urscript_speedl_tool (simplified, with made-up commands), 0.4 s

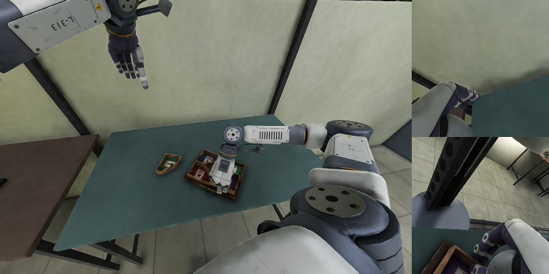R 71 513 279, 0 100 4, -39 4 -92, 0, tips 15 40 124, 23 54 125, 7 53 125, -10 42 56, -22 41 51. L -210 152 452, 0 100 0, 54 0 -84, 96, tips 15 12 123, 21 -106 124, 4 -106 125, -13 -107 122, -28 -104 102. Base. Camera 563, 0 66 75, 100 0 0

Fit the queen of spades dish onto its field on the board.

right: speedl(in_tool([0.001, 0.001, 0.025, 0.00, 0.00, 0.00]), a=5)
right: rq_move(255)
right: set_thumb([0.000, 0.000, 0.000])
right: set_index([0.000, 0.000, 0.000])
right: set_middle([0.000, 0.000, 0.000])
right: set_ring([0.000, 0.000, 0.000])
right: set_little([0.000, 0.000, 0.000])
left: speedl(in_tool([0.000, 0.000, 0.000, 0.00, 0.00, 0.00]), a=5)
left: rq_move(0)
left: set_thumb([0.000, 0.000, 0.000])
left: set_index([0.000, 0.000, 0.000])
left: set_middle([0.000, 0.000, 0.000])
left: set_ring([0.000, 0.000, 0.000])
left: set_little([0.000, 0.000, 0.000])
set_base([0.000, 0.000, 0.000])
